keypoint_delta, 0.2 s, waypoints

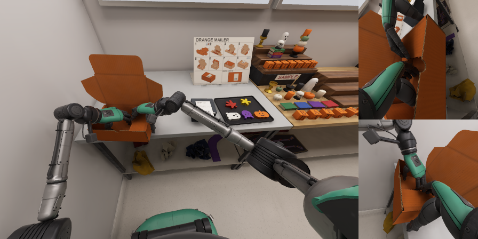R -156 419 348, -29 96 -4, -84 -23 50, 96, tips 13 -11 123, 21 106 124, 4 106 125, -12 107 122, -27 103 103. L -280 461 368, -16 96 24, -80 2 -60, 65, tips 16 -8 125, 21 -89 126, 4 -87 126, -12 -88 122, -27 -90 109. Base. Head -9 40. Camera 1279, 2 74 67, 100 -2 0

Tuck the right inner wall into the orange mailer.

R489504502534500524522515509t503499501i501501499m500500501r499500500l500501500 L499513501495499492503503497t500504500i504504501m500500500r500500500l499500500 B500500500
